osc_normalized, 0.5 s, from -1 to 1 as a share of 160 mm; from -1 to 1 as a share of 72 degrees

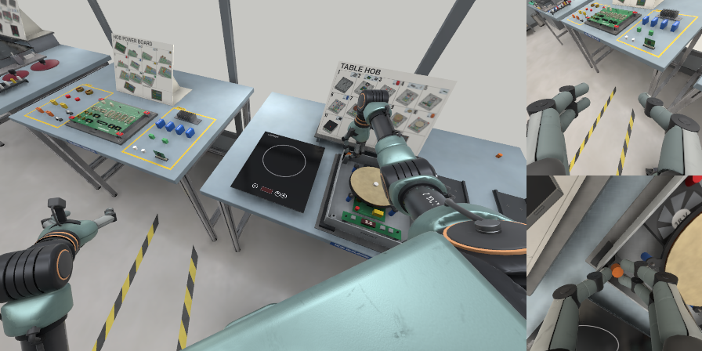R 539 -577 930, 0 0 -100, -100 0 0, 9, tips 0 -12 144, 12 17 147, -12 13 146. L 510 293 1064, 80 13 -59, -2 -97 -24, 69, tips 0 43 146, 12 -43 147, -12 -43 146. Base. Head -22 52. Camera 122 -30 1537, 57 -23 -79, -37 -93 0

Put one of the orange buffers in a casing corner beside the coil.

[-0.001, -0.001, 0.065, 0.000, 0.000, 0.000, 0.76, 0.000, -0.025, -0.001, 0.000, 0.000, 0.000, 0.000, 0.007, -0.001, 0.000, 0.000, 0.000, 0.000, 0.000, 0.000, -0.11, 0.000, 0.000, 0.000, 0.000, 0.000, 0.000, 0.000, 0.000, 0.000, 0.000, 0.000, 0.000, 0.000, 0.000]
